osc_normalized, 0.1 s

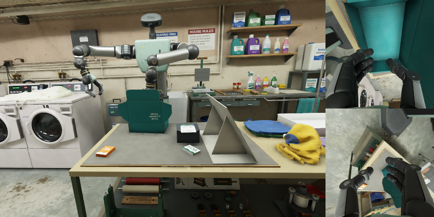R 445 -386 1064, 1 39 -92, -67 69 29, 30, tips 0 -25 145, 23 23 146, 0 23 147, -23 23 147. L 523 -12 961, 0 -15 -99, 95 -31 5, 30, tips 0 25 145, 23 -23 146, 0 -23 146, -23 -23 147. Base. Camera 1567 146 1222, -97 -6 -24, -5 100 -4

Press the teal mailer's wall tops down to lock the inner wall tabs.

[0.045, 0.134, -0.078, 0.022, 0.043, -0.126, 0.52, 0.000, 0.000, 0.000, 0.000, 0.000, 0.000, 0.000, 0.000, 0.000, 0.000, 0.000, 0.000, 0.013, 0.065, 0.029, -0.041, 0.086, 0.249, 0.52, 0.000, 0.000, 0.000, 0.000, 0.000, 0.000, 0.000, 0.000, 0.000, 0.000, 0.000, 0.000, 0.000, 0.000, 0.000]
